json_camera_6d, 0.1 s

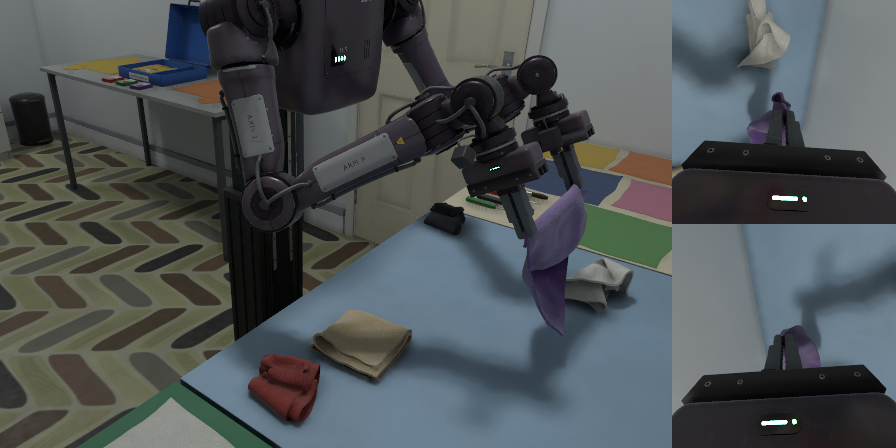R 288 8 831, 38 92 11, -70 21 69, 4. L 437 -75 1007, 38 92 12, 70 -20 -69, 5. Base. Camera 1425, 2 -90 -45
{"right": {"position": [0.288, 0.008, 0.831], "rotation": [-0.606, 0.343, -0.718, -0.697, 0.206, 0.687], "gripper": 0.004}, "left": {"position": [0.437, -0.075, 1.007], "rotation": [0.612, -0.340, 0.714, 0.696, -0.197, -0.690], "gripper": 0.005}, "base": [0.000, 0.000, 0.000]}

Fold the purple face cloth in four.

{"right": {"position": [0.288, -0.007, 0.823], "rotation": [-0.608, 0.344, -0.716, -0.694, 0.207, 0.689], "gripper": 0.000}, "left": {"position": [0.438, -0.091, 0.999], "rotation": [0.609, -0.340, 0.716, 0.698, -0.199, -0.688], "gripper": 0.000}, "base": [0.000, 0.000, 0.000]}
